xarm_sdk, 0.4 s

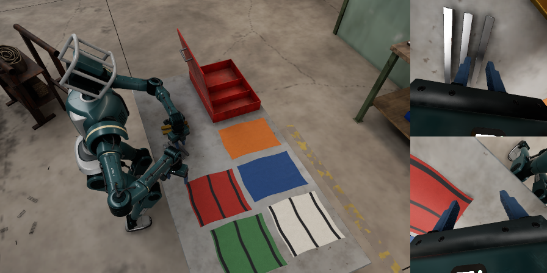R 300 -374 78, -1 -1 -100, -77 63 0, 80. L 381 -141 32, 0 0 -100, 95 32 -1, 30. Base. Camera 213 -1114 1319, 19 59 -78, 94 -34 -3
right.set_servo_cartesian([300.2, -374.3, 78.2, 179.9, -0.5, -129.2])
right.set_gripper_position(617)
left.set_servo_cartesian([381.1, -140.8, 32.1, -179.7, 0.1, 108.5])
left.set_gripper_position(235)
base.move(0.0, 0.0, 0.0)

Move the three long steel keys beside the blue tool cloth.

right.set_servo_cartesian([300.3, -374.3, 78.2, 179.9, -0.5, -129.2])
left.set_servo_cartesian([368.9, -144.3, 35.3, -179.6, 0.0, 108.5])
left.set_gripper_position(521)
base.move(-0.1, 0.0, 0.0)
